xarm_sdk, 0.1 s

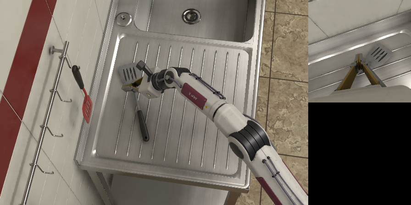R 868 146 49, 58 42 -69, 59 -81 0, 0. Camera 80 505 1761, 36 -21 -91, -58 -81 -4
arm.set_servo_cartesian([867.6, 146.2, 49.3, 179.7, -46.0, 36.3])
arm.set_gripper_position(0)

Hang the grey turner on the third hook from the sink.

arm.set_servo_cartesian([866.7, 146.6, 28.3, 179.7, -46.0, 36.3])
arm.set_gripper_position(2)
